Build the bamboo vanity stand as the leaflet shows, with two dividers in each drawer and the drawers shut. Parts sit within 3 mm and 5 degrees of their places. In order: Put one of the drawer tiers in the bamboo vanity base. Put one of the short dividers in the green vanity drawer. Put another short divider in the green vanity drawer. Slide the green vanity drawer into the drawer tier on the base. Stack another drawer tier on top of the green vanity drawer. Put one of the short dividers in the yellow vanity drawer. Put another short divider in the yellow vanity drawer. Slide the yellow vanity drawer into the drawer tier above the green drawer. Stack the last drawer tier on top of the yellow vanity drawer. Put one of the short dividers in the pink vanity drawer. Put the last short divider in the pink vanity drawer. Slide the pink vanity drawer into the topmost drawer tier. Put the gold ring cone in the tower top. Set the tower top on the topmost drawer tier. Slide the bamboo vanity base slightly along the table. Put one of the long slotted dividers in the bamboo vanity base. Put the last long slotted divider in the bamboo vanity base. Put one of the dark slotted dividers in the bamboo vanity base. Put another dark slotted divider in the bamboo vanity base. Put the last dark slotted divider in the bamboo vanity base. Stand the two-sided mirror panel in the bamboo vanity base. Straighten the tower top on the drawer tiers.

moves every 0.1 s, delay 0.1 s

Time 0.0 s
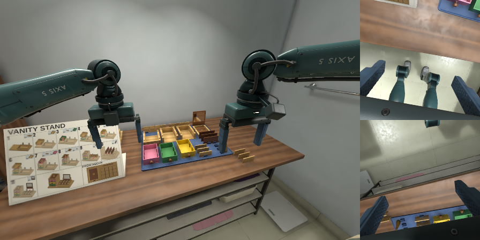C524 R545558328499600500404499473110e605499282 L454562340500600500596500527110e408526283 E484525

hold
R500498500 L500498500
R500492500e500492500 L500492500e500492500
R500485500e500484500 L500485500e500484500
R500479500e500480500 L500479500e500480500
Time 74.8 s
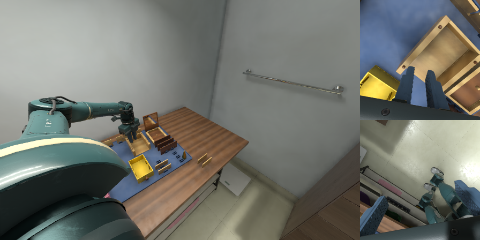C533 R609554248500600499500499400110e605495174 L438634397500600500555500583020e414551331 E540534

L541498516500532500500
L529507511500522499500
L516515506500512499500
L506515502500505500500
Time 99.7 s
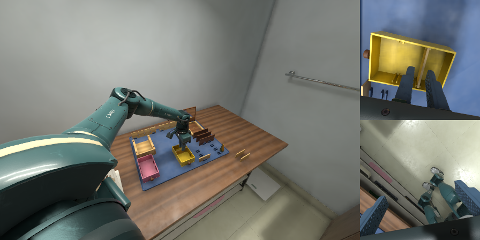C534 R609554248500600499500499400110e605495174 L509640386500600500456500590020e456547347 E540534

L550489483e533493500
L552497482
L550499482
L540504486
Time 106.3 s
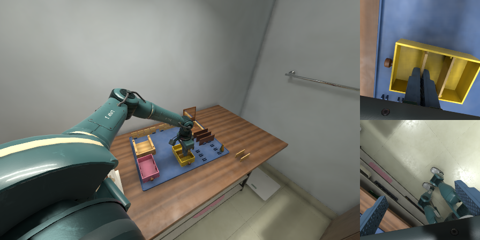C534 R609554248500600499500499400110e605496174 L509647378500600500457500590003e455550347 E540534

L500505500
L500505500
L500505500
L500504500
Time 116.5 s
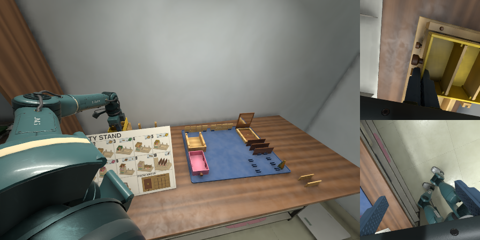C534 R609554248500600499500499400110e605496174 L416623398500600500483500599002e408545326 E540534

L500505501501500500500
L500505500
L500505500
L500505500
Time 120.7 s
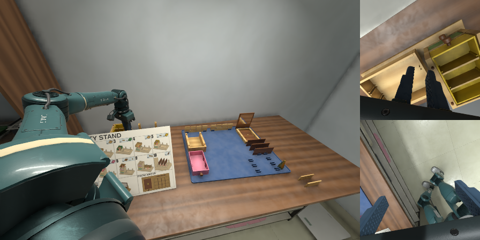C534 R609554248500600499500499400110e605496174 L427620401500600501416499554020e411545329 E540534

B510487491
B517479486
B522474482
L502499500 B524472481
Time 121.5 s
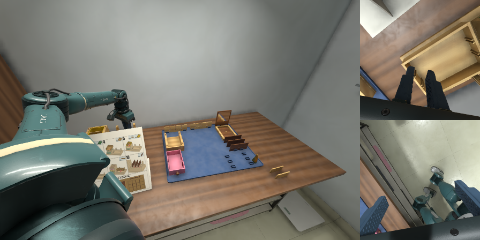C533 R609554248499600500500500400110e605496174 L427620401499600501416499554020e411545330 E540534

B510496494
B523492487
B536487479
B542484476
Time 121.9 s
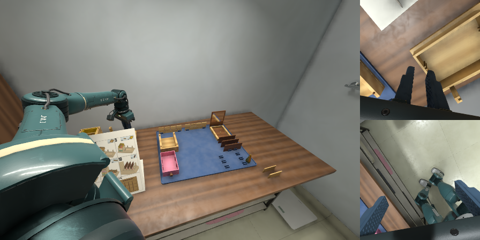C533 R609553248500600500500500400110e607496174 L427620401500600501416500554020e415545332 E540534

B539485478
B528489484
hold
hold
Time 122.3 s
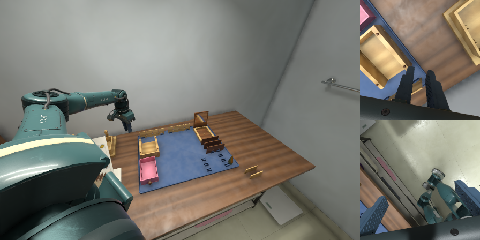C534 R609554248499600499500499400110e604496173 L427620400499600501416499554020e410544329 E540534

hold
hold
hold
hold
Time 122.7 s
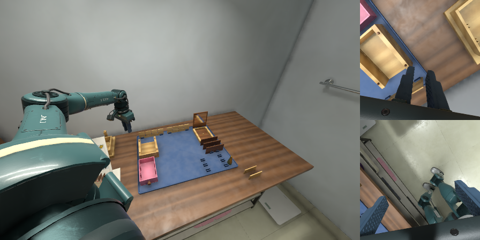C534 R609554248500600499500499400110e605496174 L427620400500600501416499554020e411545329 E540534

hold
hold
hold
L504504501500492500500
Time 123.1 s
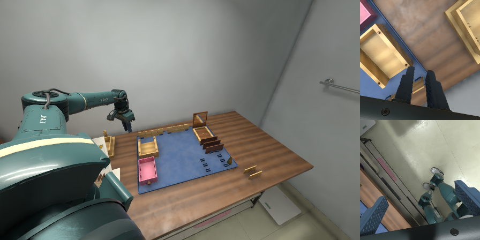C534 R609554248500600499500499400110e605496174 L427620400500600501416499554020e411545329 E540534

L508510502500482500500
L513516503500472500500
L516519503500464500500
L517521503500461500500
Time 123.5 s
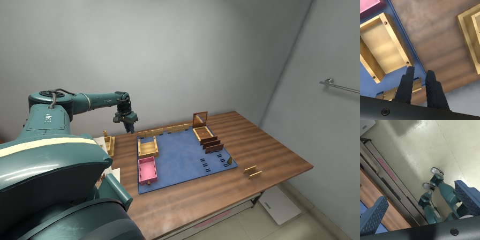C534 R609554248500600499500499400110e605496174 L431625401500600501403500524020e415546332 E540534

L517521503500463500500
L512522503500473500500
L507522502500484500500
L503517501500492500500
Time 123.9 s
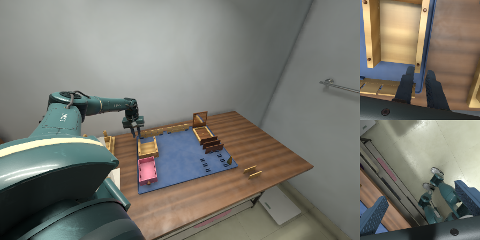C534 R609554248500600499500499400110e605496174 L437635403500600500403500477020e421549336 E540534

L501511500
L500506500
hold
hold
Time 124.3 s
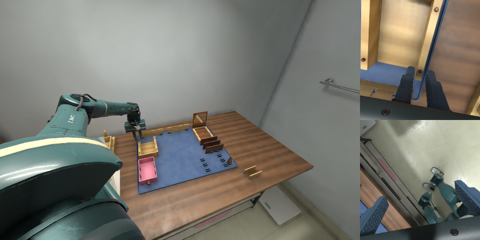C534 R609554248500600499500499400110e605496174 L438639403500600500404500472020e423550337 E540534

hold
L499506500
L499513500
L500516499
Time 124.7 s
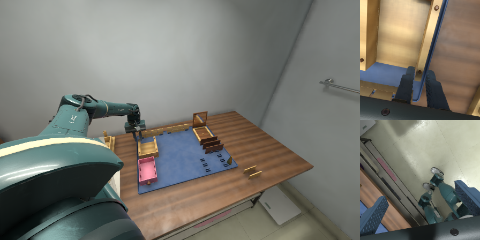C533 R609554248500600499500499400110e605496174 L438642403500600500404500473020e424552338 E540534

L500516500
L500515500
L500512500
L500506500
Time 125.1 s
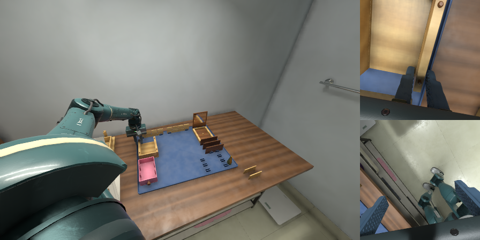C534 R609554248500600499500499400110e605496174 L438649403500600500404500473020e427555339 E540534

hold
L500500500
hold
L500500500500500500480
hold
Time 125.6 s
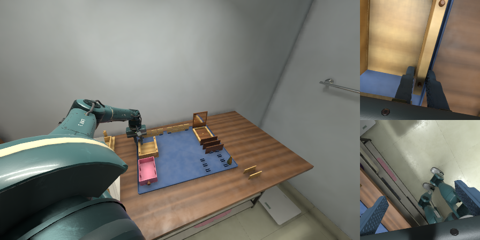C534 R609554248500600499500499400110e605496174 L438649403500600500404500473016e427555339 E540534

hold
hold
L500498500
L500489500
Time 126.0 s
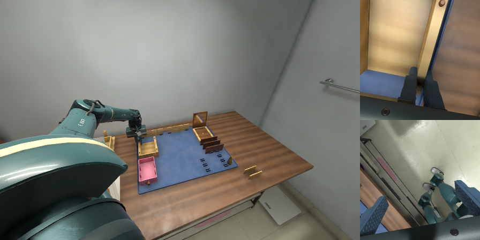C534 R609554248500600499500499400110e605496174 L438648403500600500404500473011e427555339 E540534

L500476500
L499462499500503499500e483479494
L497453498500508499500
L491462497500522500500
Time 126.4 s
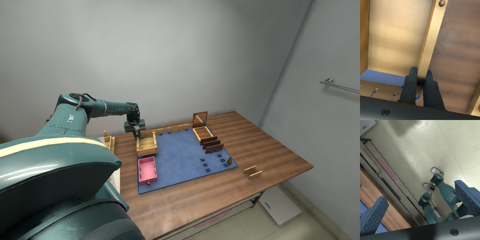C534 R609554248500600499500499400110e605496174 L437633402500600501402500478011e420547335 E540534

L485476495500536500500
L482485495500543500500
L482489495500544500500
L482491494499544500500
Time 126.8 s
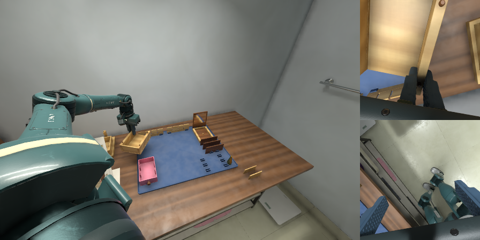C534 R609554248500600499500499400110e605496174 L430625400500600501408500538011e413545330 E540534

L482491495500545500500
L482491495500545500500
L482492495500544500500
L482492494500544500500
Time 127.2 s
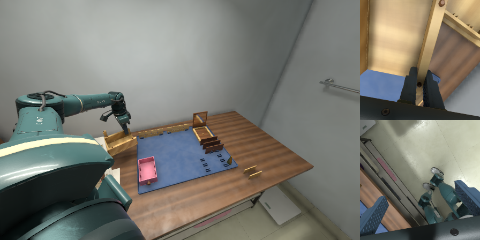C534 R609554248500600499500499400110e605496174 L422621398500600501453499588011e408545326 E540534

L482492494499544500500
L482492495499544501500
L482492495500545501500
L482492494500545500500
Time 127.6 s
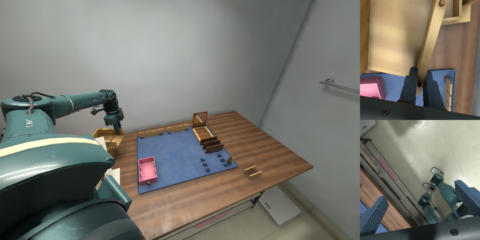C534 R609554248500600499500499400110e605496174 L414618396500600501519499598011e404545322 E540534

L482492494500544500500
L482493495500543500500
L483495495499542501500
Re500500500 L486497496500537501500e496504494
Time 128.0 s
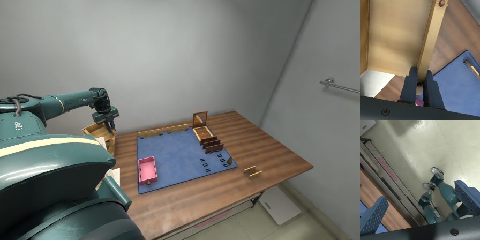C534 R609554248500600499500499400110e605496174 L406615393500600501575499566011e401545319 E540534

L488498496500530500500
L491498498500522500500
L494498498500515501500
L497499499500508501500
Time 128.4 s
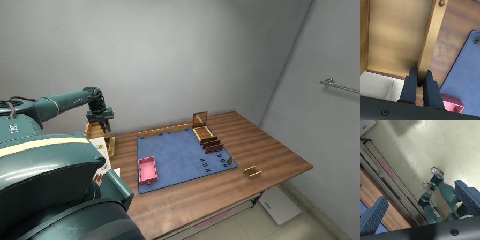C534 R609554248500600499500499400110e605496174 L401614392500600501594500534011e399546317 E540534

L499500500
L500500500500500500500
hold
B499500500
B493504500
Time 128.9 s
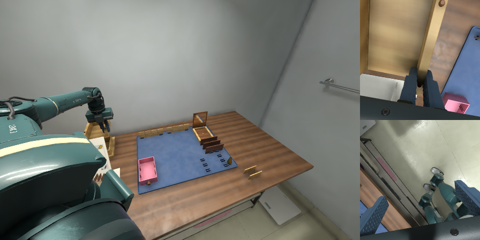C534 R609554248500600499500499400110e605496173 L401614392500600501594500533011e399546317 E540534

B483510500
B471516501
B461522501
B453526501
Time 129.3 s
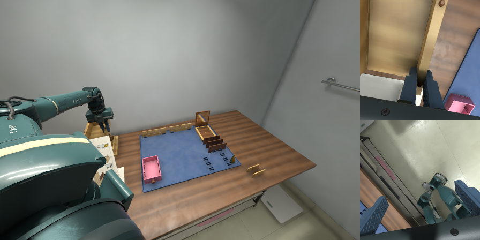C534 R609554248499600499500499400110e602496172 L401614392500600501594500533011e396546316 E540534

B449529500
B448529500
B449528501
B453526501
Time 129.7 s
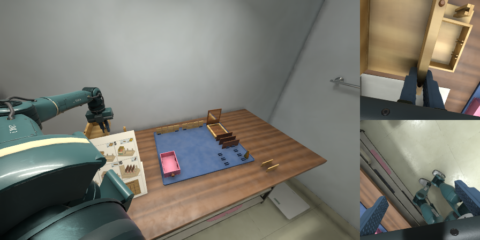C534 R609554248500600499500499400110e602496173 L401614392500600501594500533011e396546316 E540534

B461522501
B470517500
B481511500
hold
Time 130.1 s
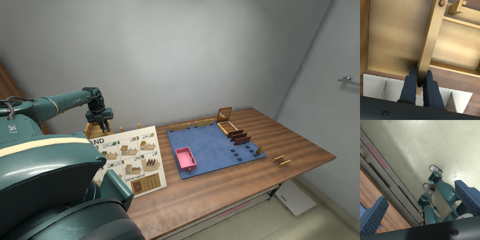C533 R609554248500600499500499400110e605496173 L401614392500600501594499533011e399546317 E540534

hold
hold
hold
hold
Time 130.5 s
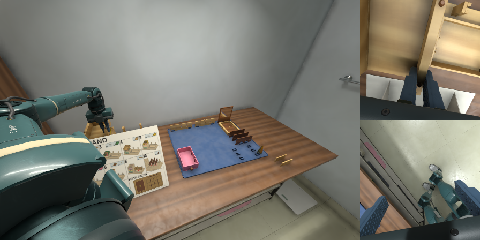C534 R609554248500600499500499400110e604496173 L401614392500600501594500533011e399546317 E540534

hold
hold
hold
hold
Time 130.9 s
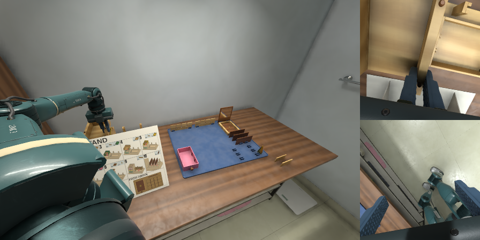C534 R609554248500600499500499400110e605496174 L401614392500600501594500533011e399546317 E540534

L502502503
L503505506
L502507505
L501507502
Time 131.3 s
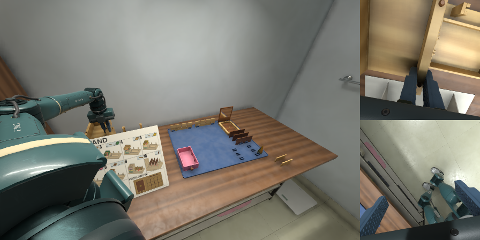C534 R609554248500600499500499400110e605496174 L402616394500600501594500533011e401545319 E540534

L500504500
hold
hold
L500500500
L500502500
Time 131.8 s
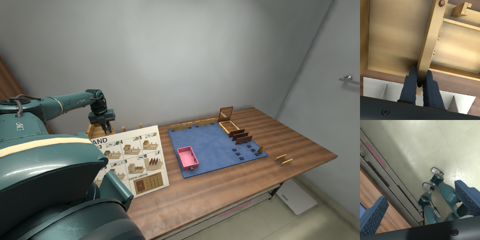C534 R609554248500600499500499400110e605496174 L402617394500600501594500533011e401546320 E540534

L500503500
L500503501
L500504500
L501504500
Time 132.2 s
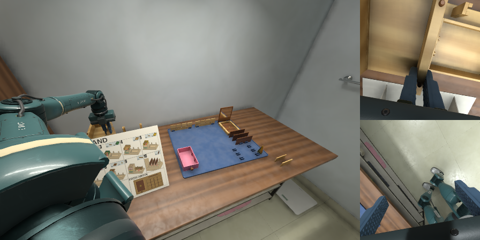C534 R609554248500600499500499400110e605496174 L402619394500600501594500533011e402546320 E540534

L501504500
L500505500
L499505500
L499505500
